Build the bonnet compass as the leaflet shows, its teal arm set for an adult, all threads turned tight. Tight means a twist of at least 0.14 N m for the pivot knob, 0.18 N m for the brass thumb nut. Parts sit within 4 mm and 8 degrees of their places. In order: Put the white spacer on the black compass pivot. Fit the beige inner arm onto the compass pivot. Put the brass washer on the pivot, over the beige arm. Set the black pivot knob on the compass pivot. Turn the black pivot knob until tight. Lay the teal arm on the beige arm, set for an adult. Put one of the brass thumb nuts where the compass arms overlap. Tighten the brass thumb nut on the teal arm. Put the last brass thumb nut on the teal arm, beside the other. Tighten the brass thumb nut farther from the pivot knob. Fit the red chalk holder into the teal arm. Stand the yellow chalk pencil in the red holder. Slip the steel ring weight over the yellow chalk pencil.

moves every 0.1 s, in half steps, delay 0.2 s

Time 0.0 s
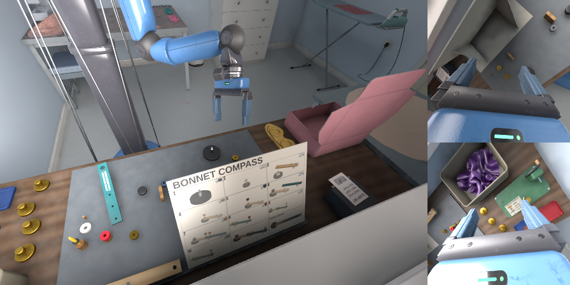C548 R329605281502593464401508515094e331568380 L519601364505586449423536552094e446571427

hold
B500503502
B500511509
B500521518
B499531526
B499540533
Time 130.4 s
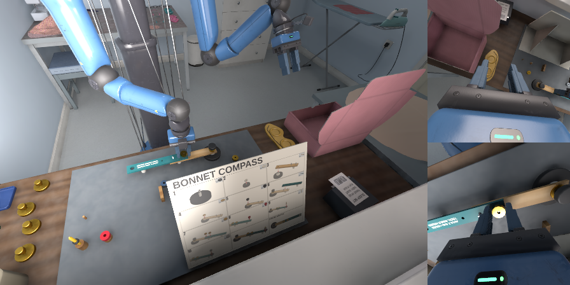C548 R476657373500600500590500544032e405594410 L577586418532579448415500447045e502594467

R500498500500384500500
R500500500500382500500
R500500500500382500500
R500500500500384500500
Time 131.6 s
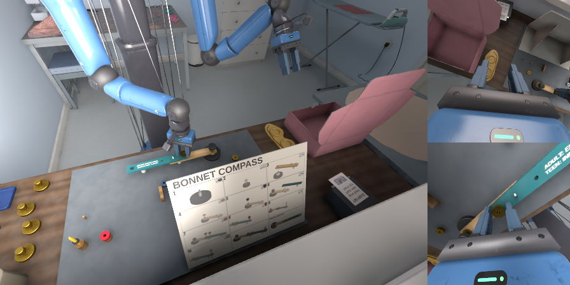C548 R476656373500600500401500511032e405594410 L577586418532579448415500447045e502594467

R500500500500392500490
R500500500500432500500
R500500500499476498500
hold
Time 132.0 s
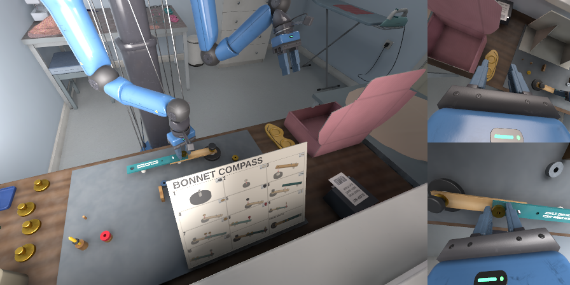C548 R476657373500600500427500431032e405594410 L577586418532579448415500447045e502594467

R498500501500500500500
hold
R500500500
R500500500500500500493
hold
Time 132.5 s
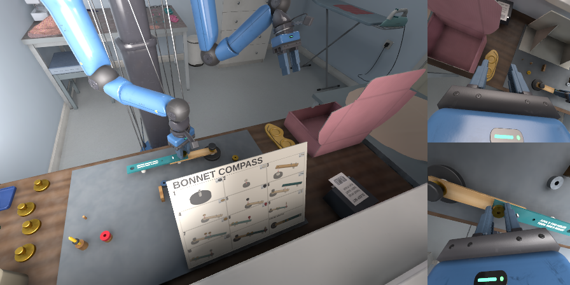C548 R476657373500600500435500424026e405594410 L577586418532579448415500447045e502594467

hold
R500500500500550500504
R500500500500600500500
R500502500500616500500
R500502500502616499500
R500502500502616499500
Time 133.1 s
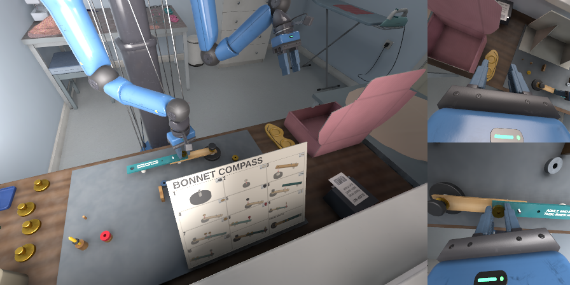C548 R476657373500600500412500453026e405594410 L577586418532579448415500447045e502594467

R500502500500618500500
R500502500500618500500
R500502500500618500500
R500502500500618500500
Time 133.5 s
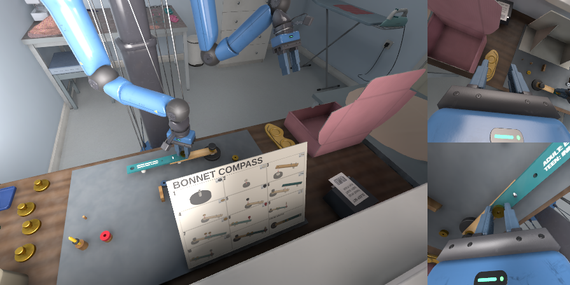C548 R476657373500600500408501539026e405594410 L577586418532579448415500447045e502594467

R500502500502616499500
R500502500502616499500
R500502500500618500500
R500502500500618500500
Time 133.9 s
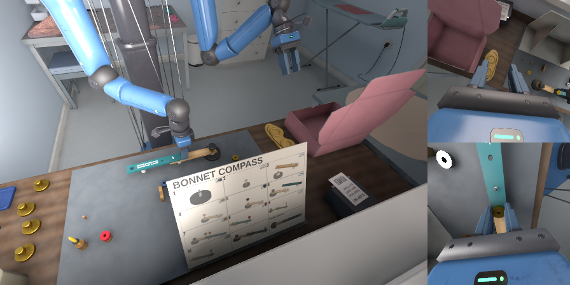C548 R476657373501600500472500596026e405594410 L577586418532579448415500447045e502594467

R500502500502618499500
R500502500502618499500
R500502500502618499500
R500502500502616499500
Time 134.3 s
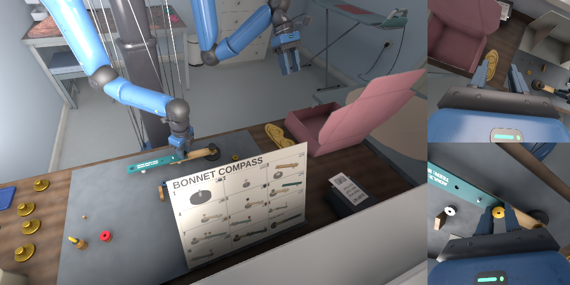C548 R476657373500600499558500581026e405594410 L577586418532579448415500447045e502594467

R500502500502616499500
R500502500500618500500
R500502500500618500500
R500502500502616499500
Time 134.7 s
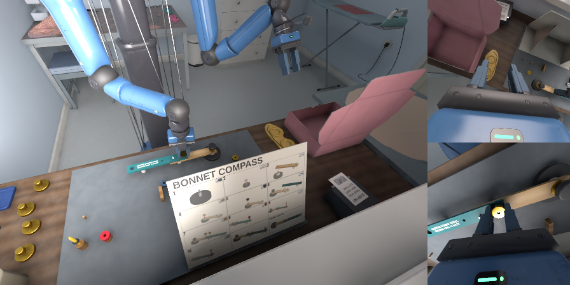C548 R476657373501600500600499506026e405594410 L577586418532579448415500447045e502594467

R500502500502616499500
R500502500500618500500
R500502500500618500500
R500502500500618500500
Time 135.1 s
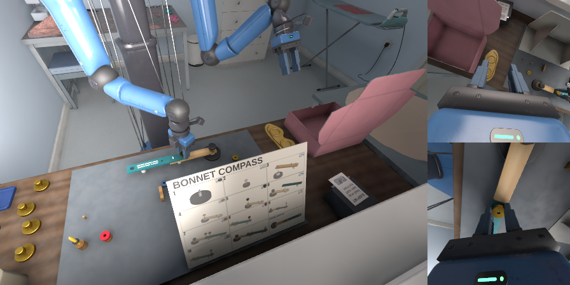C548 R476657373501600500567500426026e405594410 L577586418532579448415500447045e502594467

R500502500500608500500
R500502500500566500500
R500502500500524500500
hold
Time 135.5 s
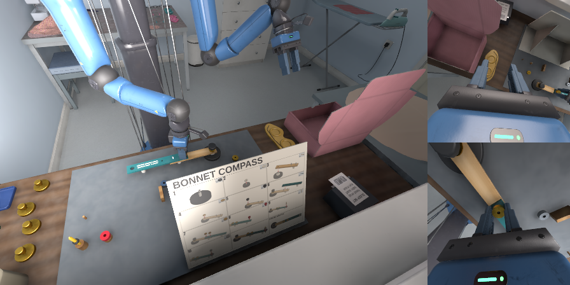C548 R476657373500600500487500401026e405594410 L577586418532579448415500447045e502594467

hold
R500502500502500499510
R500500500502500499506
R500500500500498500500
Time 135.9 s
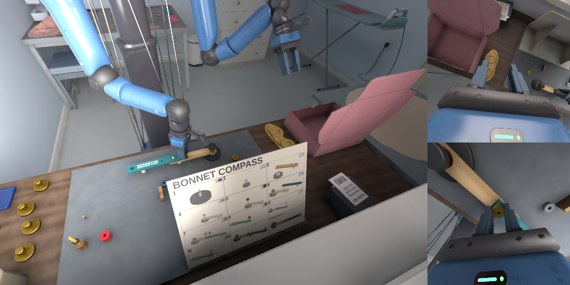C548 R476657373500600500476500403026e405594410 L577586418532579448415500447045e502594467

hold
hold
hold
R498498501500492500500
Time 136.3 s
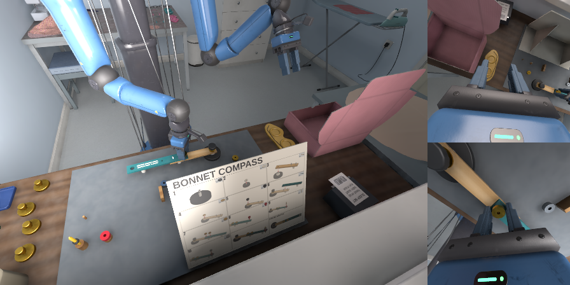C548 R476657373500600500476500403032e405594410 L577586418532579448415500447045e502594467

R500498500500452500500
R500500500500410500500
R500500500500392500500
R500500500500388500500
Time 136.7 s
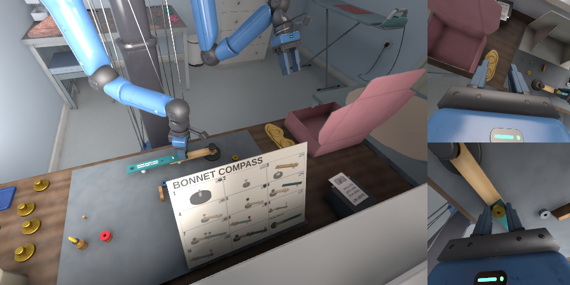C548 R476657373500600500501500400032e405594410 L577586418532579448415500447045e502594467

R500498500500388500500
R500498500500388500500
R500500500500388500500
R500500500500388500500
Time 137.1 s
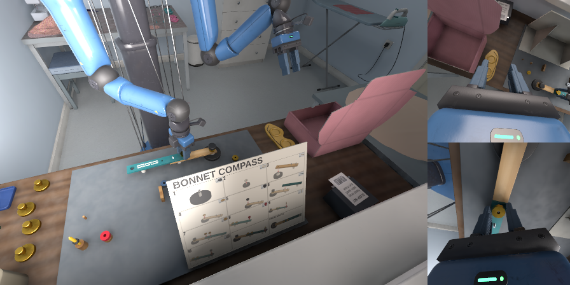C548 R476657373500600500576500435032e405594410 L577586418532579448415500447045e502594467

R500500500500388500500
R500500500500386500500
R500500500500388500500
R498500501499388498500
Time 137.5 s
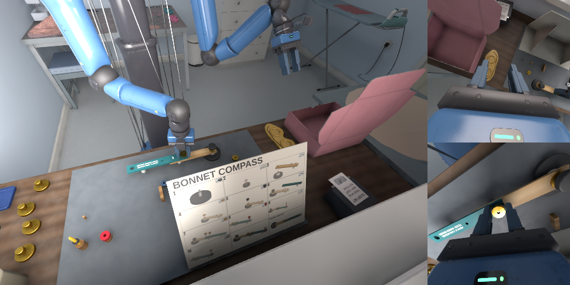C548 R476657373500600500599500515032e405594410 L577586418532579448415500447045e502594467

R498500501499388498500
R500498500498388501500
R500498500498388501500
R500500500500388500500
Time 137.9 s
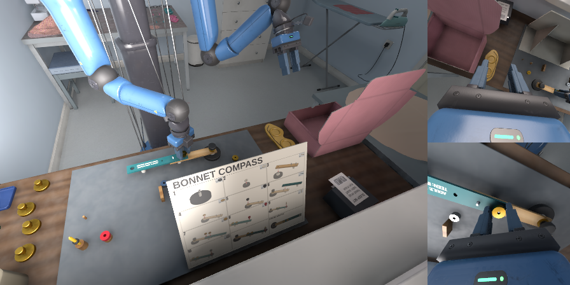C548 R476657373501600500553500585032e405594410 L577586418532579448415500447045e502594467

R500500500500386500500
R500500500500394500467
R500500500500436500500
R500500500500478500500
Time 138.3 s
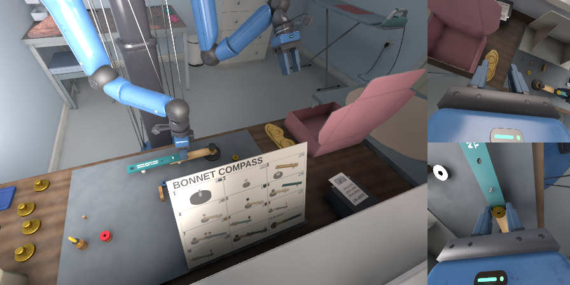C548 R476657373501600500471500596032e405594410 L577586418532579448415500447045e502594467

hold
hold
hold
hold
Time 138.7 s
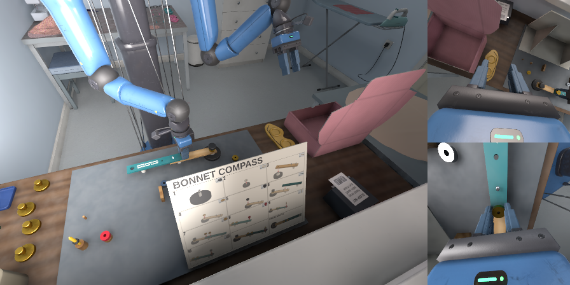C548 R476657373501600500453500588026e405594410 L577586418532579448415500447045e502594467

hold
R500500500500548500500
R500502500500598500500
R500502500500614500500
R500502500500614500500
R500502500500614500500
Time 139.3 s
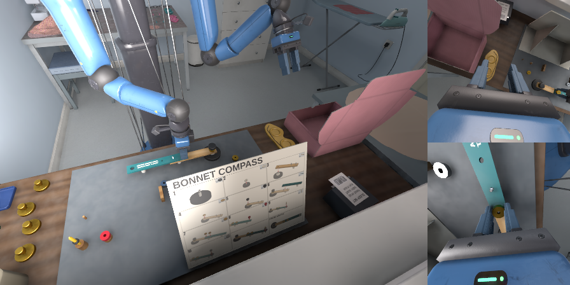C548 R476657373501600500488500599026e405594410 L577586418532579448415500447045e502594467

R500502500502614499500
R500502500502614499500
R500502500502614499500
R500502500502614499500
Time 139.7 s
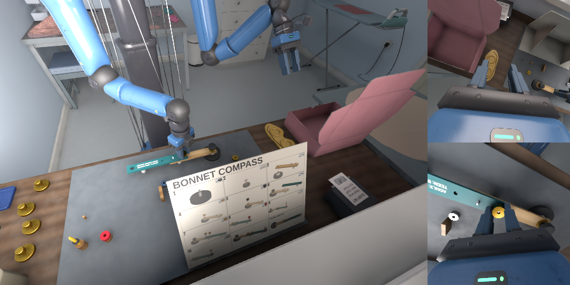C548 R476657373500600500576500565026e405594410 L577586418532579448415500447045e502594467

R500502500502614499500
R500502500500616500500
R500502500500612500500
R500502500502594499500
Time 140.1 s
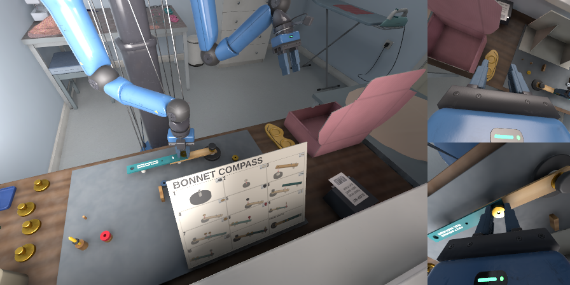C548 R476657373500600500600500495026e405594410 L577586418532579448415500447045e502594467

R500502500502578499500
R500502500500570500500
R500502500500568500500
R500502500500568500500
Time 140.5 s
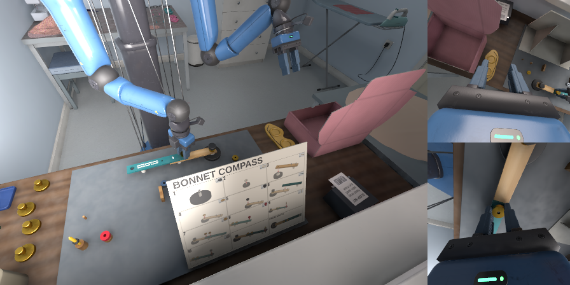C548 R476657373500600500571500430026e405594410 L577586418532579448415500447045e502594467

R500502500500568500500
R500502500500564500500
R500502500500556500500
R500502500500534500500
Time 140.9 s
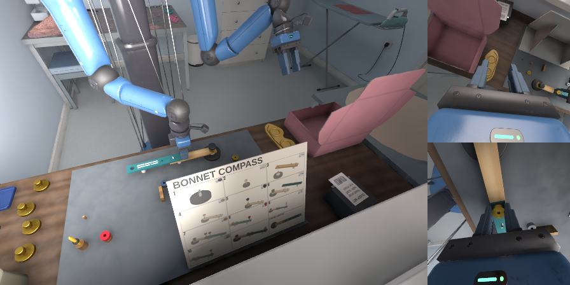C548 R476657373500600500527500404027e405594410 L577586418532579448415500447045e502594467

hold
hold
R500502500500510500500
R500502500500520500500
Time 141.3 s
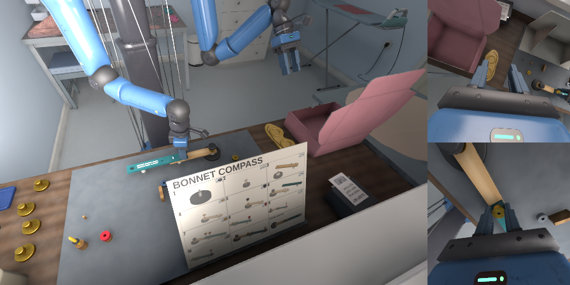C548 R476657373500600500501500400027e405594410 L577586418532579448415500447045e502594467

R499500498500528500500
R497500500500532500500
R500500500500520500500
hold
